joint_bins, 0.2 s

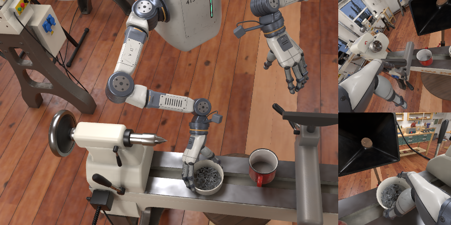R joints 71 52 -104 105 -164 85 -12, 521 -281 955, 64 7 -76, 16 -99 5, 96, tips 15 -4 124, 21 114 119, 4 108 125, -12 106 122, -28 104 103. L joints 94 25 -73 103 61 -98 72, 477 24 1172, 0 0 -100, -100 0 0, 96, tips 15 12 123, 21 -106 124, 4 -106 125, -13 -107 122, -28 -104 102. Torso joints 662. Camera 978 -536 2007, -57 22 -79, 52 84 -14

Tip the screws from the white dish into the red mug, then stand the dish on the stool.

128 128 128 129 128 129 128 234 128 133 129 127 121 130 128 121 127 128 125 129 129 124 130 128 128 128 128 128 128 128 255 128 128 128 128 128 128 128 128 128 128 128 128 128 128 128 128
